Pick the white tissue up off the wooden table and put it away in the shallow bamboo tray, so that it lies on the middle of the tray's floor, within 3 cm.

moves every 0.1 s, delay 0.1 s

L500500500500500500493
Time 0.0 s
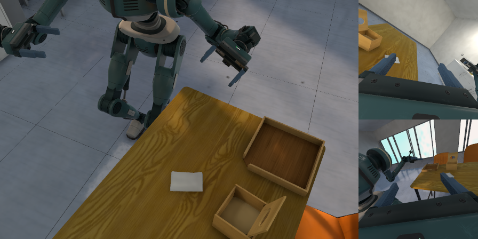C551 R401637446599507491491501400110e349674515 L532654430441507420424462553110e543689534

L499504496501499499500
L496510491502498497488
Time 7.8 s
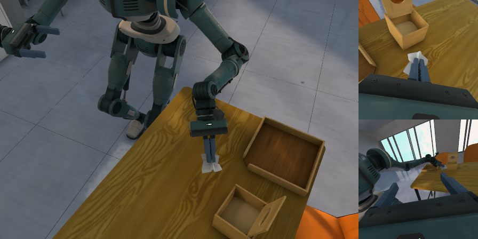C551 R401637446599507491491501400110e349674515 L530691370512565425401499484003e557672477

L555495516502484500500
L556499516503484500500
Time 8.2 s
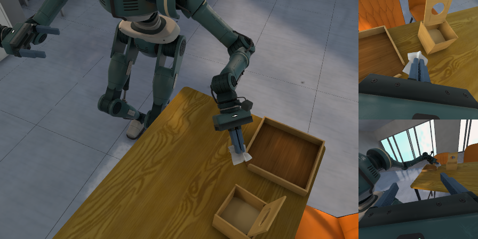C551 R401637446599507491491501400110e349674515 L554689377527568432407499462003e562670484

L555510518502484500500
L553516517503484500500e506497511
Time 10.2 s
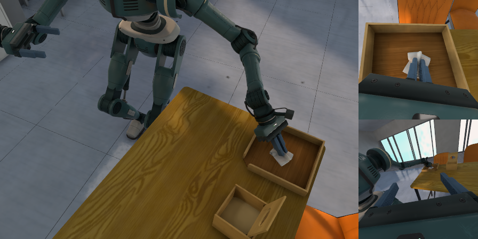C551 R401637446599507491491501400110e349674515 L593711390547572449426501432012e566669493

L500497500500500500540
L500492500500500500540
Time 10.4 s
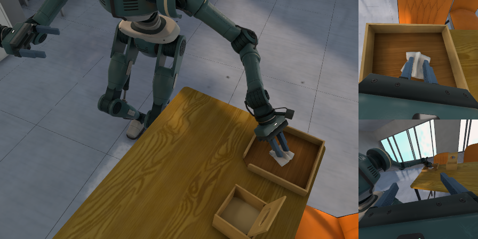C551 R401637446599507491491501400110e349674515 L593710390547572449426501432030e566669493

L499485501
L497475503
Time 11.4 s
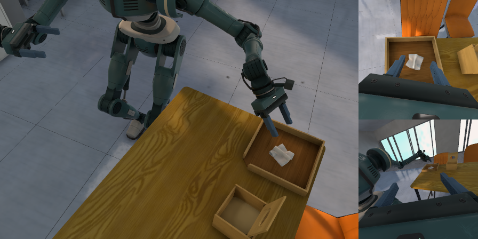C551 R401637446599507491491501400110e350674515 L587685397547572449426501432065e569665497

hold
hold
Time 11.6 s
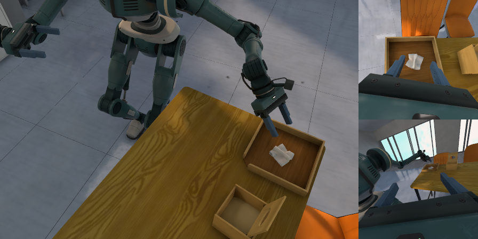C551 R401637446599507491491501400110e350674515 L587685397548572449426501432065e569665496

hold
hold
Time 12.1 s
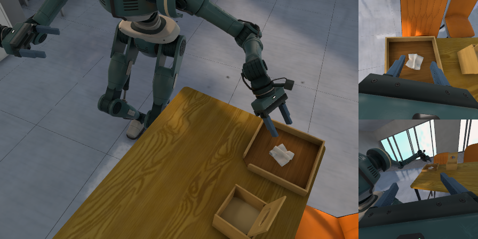C551 R401637446599507491491501400110e349674515 L587685397548572449426501432065e569665496

done
